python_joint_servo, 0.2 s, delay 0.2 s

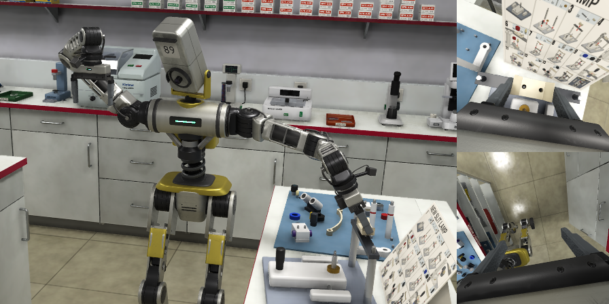R joints -5 132 43 103 -39 106 -140, 301 -269 483, 0 0 -100, 0 -100 0, 110. L joints 76 63 -65 60 -132 98 89, 464 631 213, -8 50 -86, 99 16 0, 75. Torso joints 417. Base. Camera 2003 468 846, -95 -15 -28, -17 98 4
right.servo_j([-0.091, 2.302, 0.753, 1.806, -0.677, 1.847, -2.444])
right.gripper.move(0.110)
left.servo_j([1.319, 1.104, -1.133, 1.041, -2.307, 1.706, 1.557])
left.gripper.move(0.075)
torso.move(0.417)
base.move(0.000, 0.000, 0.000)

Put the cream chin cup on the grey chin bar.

left.servo_j([1.313, 1.102, -1.133, 1.041, -2.304, 1.700, 1.560])
left.gripper.move(0.065)
